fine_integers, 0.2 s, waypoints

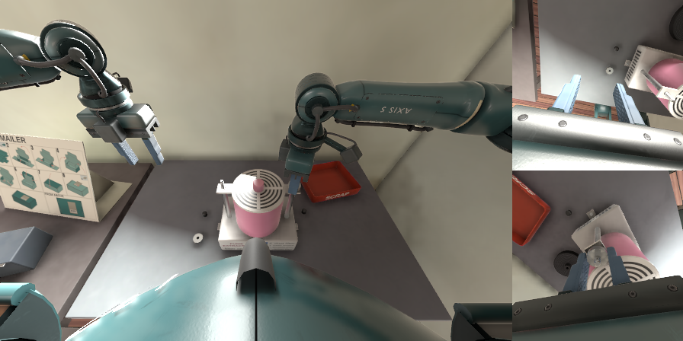R 379 -95 234, 0 -1 -100, -94 34 0, 30. L 403 255 294, 0 0 -100, 0 -100 0, 51. Base. Head 0 46. Camera 110 0 557, 70 0 -72, 0 -100 0
37884,-9475,23389,18006,-25657,41,2972,40294,25469,29435,31373,-50,22,5087,0,0,0,0,8011

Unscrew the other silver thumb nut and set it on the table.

37987,-9483,23784,18005,-25658,42,4072,40279,25470,29432,31372,-51,25,5087,-19,-2,0,-1,8008
